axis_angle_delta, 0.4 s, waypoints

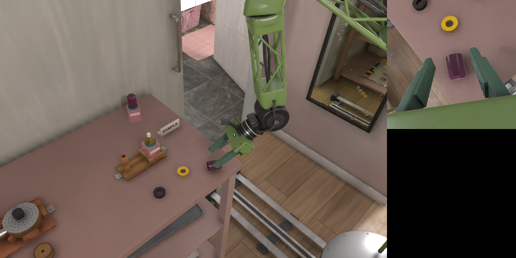R 759 -18 908, 66 27 -70, 38 -93 0, 59. Base. Camera 693 659 1689, 14 -71 -69, -98 -19 0

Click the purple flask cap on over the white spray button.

position: 0.0 0.0 -0.5; rotation: 0.21 0.88 0.42 0.1
base: 0.0 0.0 0.0
